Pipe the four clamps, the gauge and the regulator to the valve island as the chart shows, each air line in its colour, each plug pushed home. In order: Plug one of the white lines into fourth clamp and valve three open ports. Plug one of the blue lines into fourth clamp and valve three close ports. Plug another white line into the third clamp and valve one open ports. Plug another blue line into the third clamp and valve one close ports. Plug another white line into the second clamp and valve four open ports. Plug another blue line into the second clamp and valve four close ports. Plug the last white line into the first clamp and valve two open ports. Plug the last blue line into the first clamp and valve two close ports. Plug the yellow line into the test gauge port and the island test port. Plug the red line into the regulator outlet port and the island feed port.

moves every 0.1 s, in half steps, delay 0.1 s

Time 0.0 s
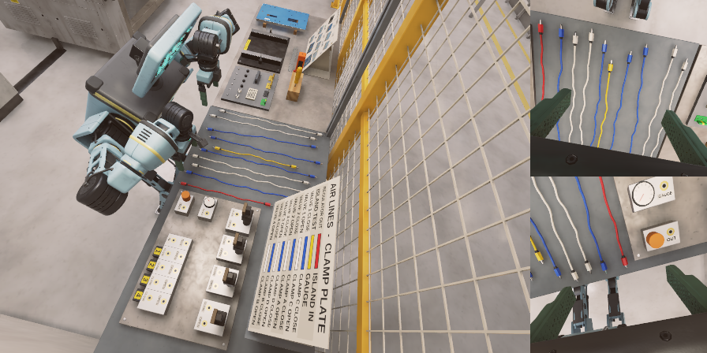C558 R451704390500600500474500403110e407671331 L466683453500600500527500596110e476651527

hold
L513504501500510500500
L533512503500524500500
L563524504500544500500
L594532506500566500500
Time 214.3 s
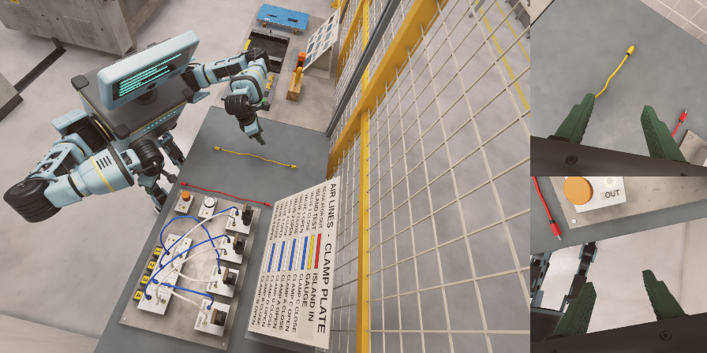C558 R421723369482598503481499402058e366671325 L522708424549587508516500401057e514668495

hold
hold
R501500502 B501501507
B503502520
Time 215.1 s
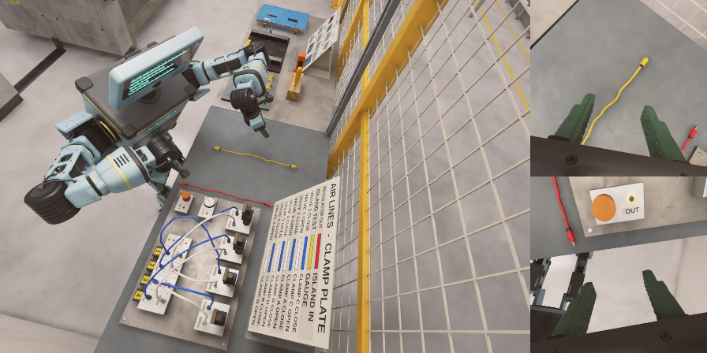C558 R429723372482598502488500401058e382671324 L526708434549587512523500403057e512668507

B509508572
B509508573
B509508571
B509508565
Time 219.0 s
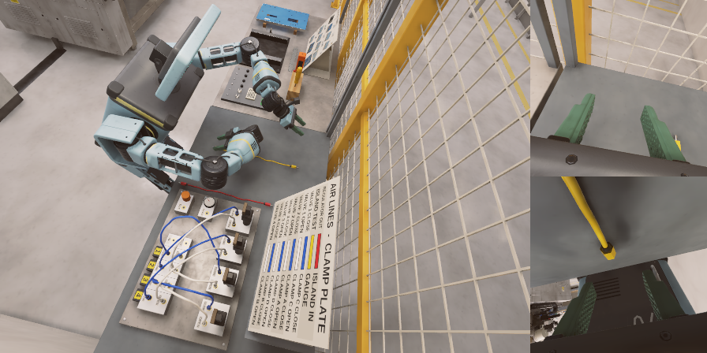C558 R470751446420557517479500402058e479700372 L576731460580557483479500402057e505687542

hold
hold
R504510505502502499470e501500504
R505522509502504499500
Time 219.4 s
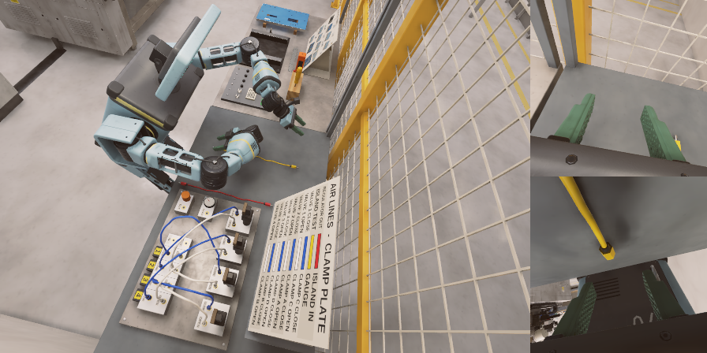C558 R470751446420557517479500402058e478700372 L576731460580557483479500402057e505687542

R502530506
R499534503
R500532500
R500528500
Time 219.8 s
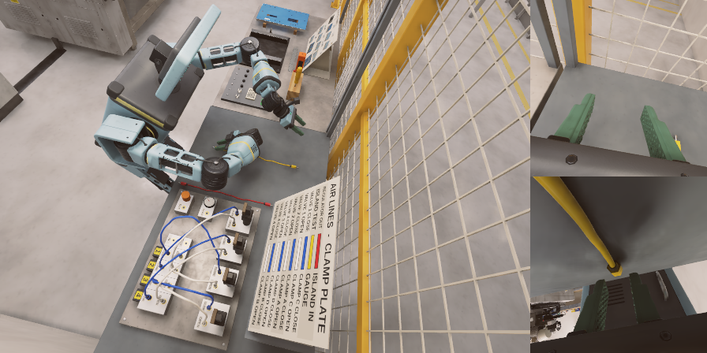C558 R471758447420557518478500402028e479703373 L576731460580557483479500402057e505687542

R500522500
R500516500500500500473
hold
hold
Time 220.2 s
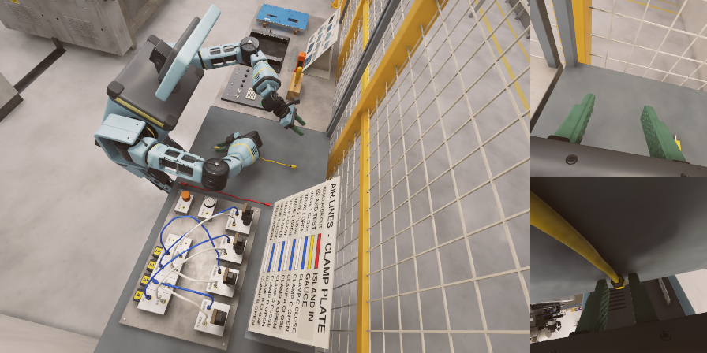C558 R471761447420557519478501403018e479706374 L576731460580557483479500402057e505687542

hold
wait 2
R499500498498500494500 L500502494
R499492498498500488500 L498504490
R503486497497500475500e494452485 L498508484
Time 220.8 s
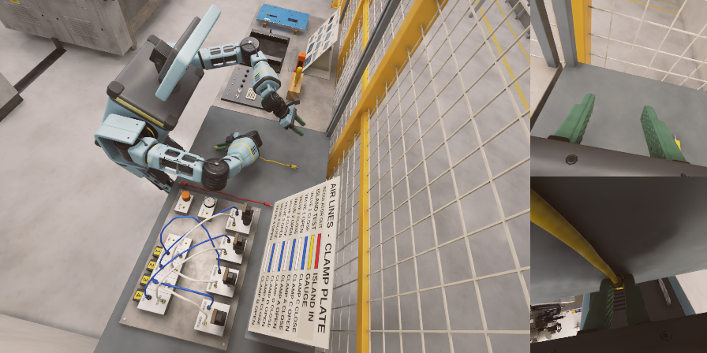C558 R471761447422559518478501403015e479705374 L576731459580558483479500402057e505687541

R508482497497502463500e493436481 L496510478
R518484496497502441500e485416471 L496512472e507498472
R523488494501504427500e474408465 L494518466e508502469
R524486495503504433500e472412472 L493518452e509508454
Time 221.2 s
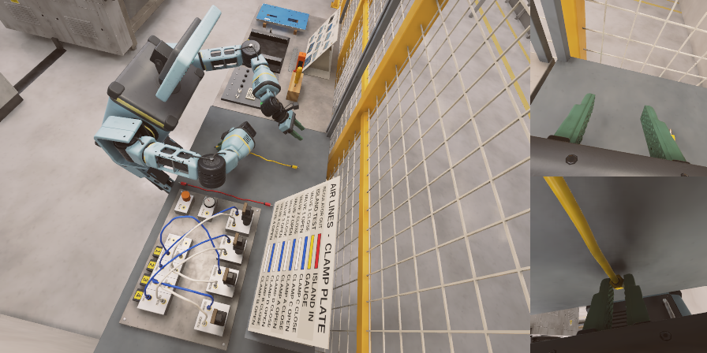C558 R474757447446583517477506403015e477693369 L575734454580557483479500402057e506688537

R516494496503504450500 L487542437
R510494498502504471500 L487544424
R504498499 L485548420
L486548422
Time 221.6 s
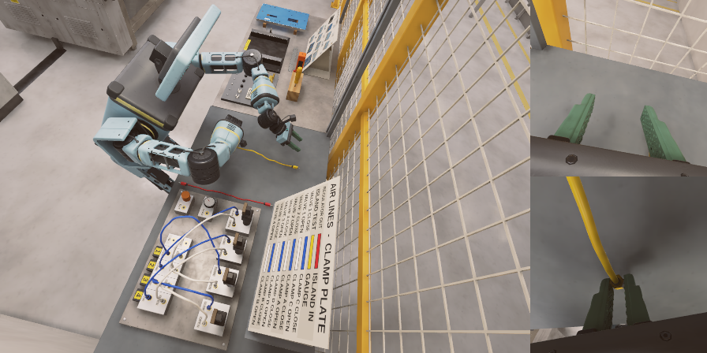C558 R476756446475595520477514404015e472679365 L572742440580558483479500402057e508692525

L487544430
L489532447
L493522464
L497510482
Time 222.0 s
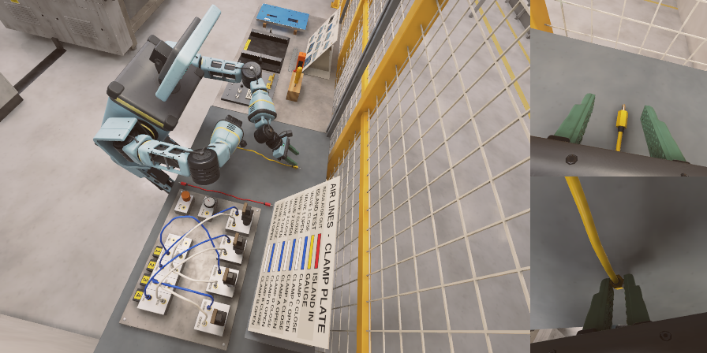C558 R476756446475595520477514404015e472679365 L569750427580558483479500402057e508699511

hold
hold
hold
L504510494499498498471
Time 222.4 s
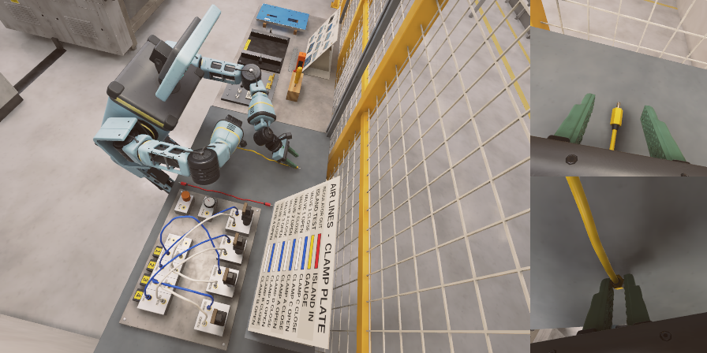C558 R476756446475595519477514404015e472679365 L569751425580558483479500402057e508700508

L507524491
L504532492502498499500e497512480
L501534497
L500530500
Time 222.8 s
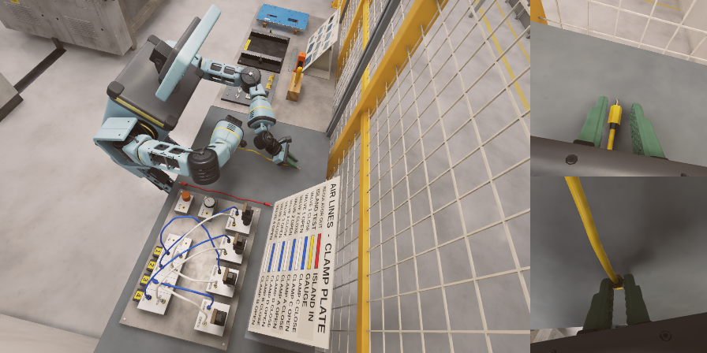C558 R476756446475595519477514404015e472679365 L570756424581557485481500402028e507702506

L500530500
L500522500
L500516500500500500472
hold
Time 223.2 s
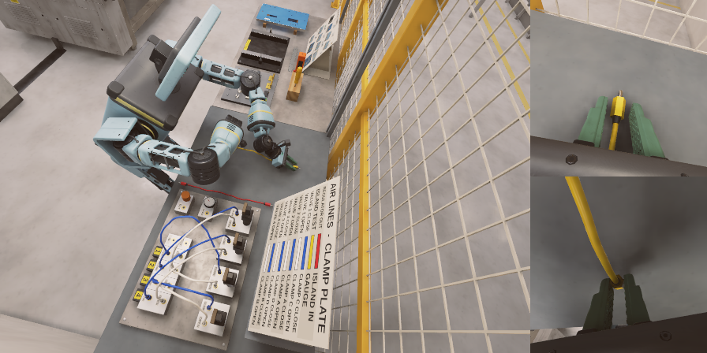C558 R476756446475595519477514404015e472679365 L570761424581557485481500402027e507705504

hold
hold
hold
hold
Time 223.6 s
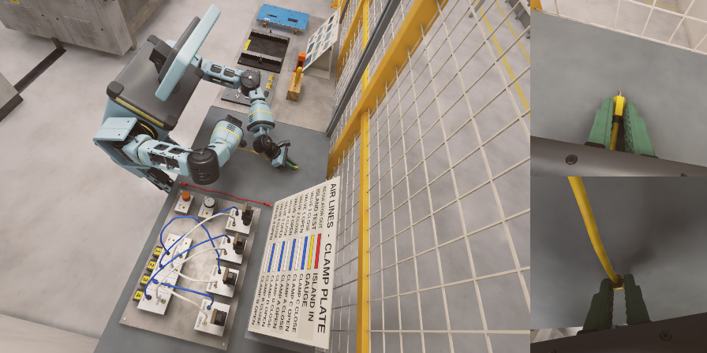C558 R476756446475595519477514404015e472679365 L569761424581557484481500402015e507706504

hold
R499490496499498498500 L500492506501496504500
R497476492 L500476511502492506500
R495460487497496497500 L499452515500488506500
R494450479497492497500 L496438518500484511500
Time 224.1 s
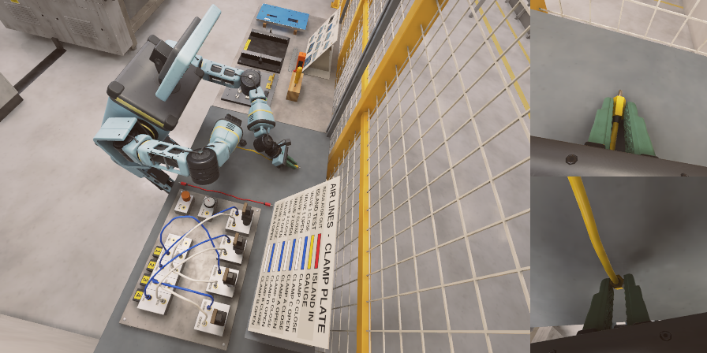C558 R476754445475595519478514403015e471678364 L570759425580558487483500401014e507704504

R493442469496488495500 L494428530502474516500
R493438453497484491500e463460465 L488422543500464523500
R494428432495476487500e450456450 L476410562497446533500
R493422417494470483500e439462439 L463402580492430541500
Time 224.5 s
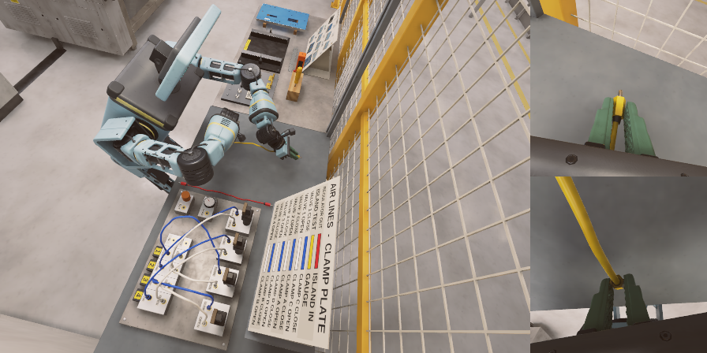C558 R474742438478597515487512402015e466670359 L568745431574567501501500400014e507695505

R495422412493466481500e435474434 L450404583485422546500
R501428416495464481500e443502434 L443410581479420546500
R514436422495464481500e451512442 L433422574473420542500e494448530
R523444430497464482500 L425430568467420538500e490434555
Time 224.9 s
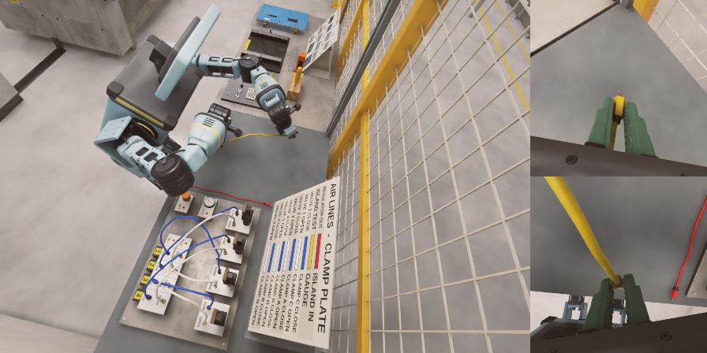C558 R473726421490599507513508401015e452666345 L559725448541588524552499415014e506685506

R532450437499464481500 L415438564463422533500e484428585
R539458445499466481500 L410446557459424528500e482442607
R540468458500470483500 L417460541463432520500e481470609
R536478472501474485500 L427472527464440513500e486494599
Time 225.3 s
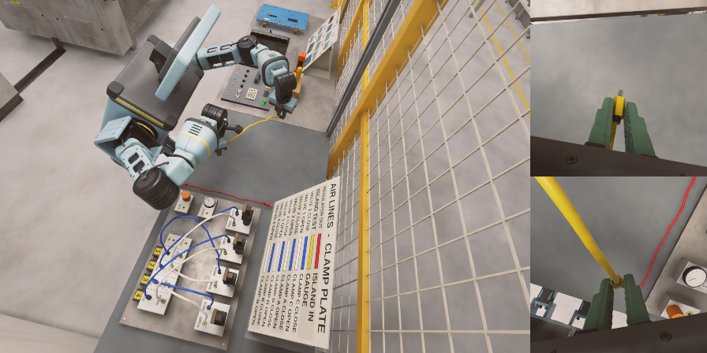C558 R479715406503600505539504408015e443668336 L542711462507599513590499456014e503671523

R533486479501478487500 L434484518469448509500e484502589
R529490485502480489500 L441488513472454506500
R522492490504484492500 L452492509477464502500
R514496493502488495500 L468494506484476502500
